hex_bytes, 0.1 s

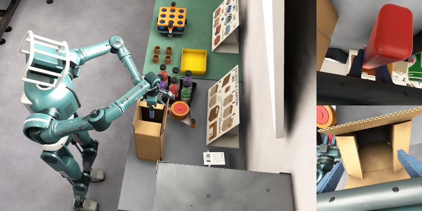R -54 1469 1059, -1 100 -1, -10 -1 -99, 110. L 7 1749 1235, 65 71 -27, 37 1 93, 22. Base. Camera 2703, -2 81 59, 100 2 0

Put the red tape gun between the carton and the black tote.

8008008008008008000008837F787F800800800FFF800800800
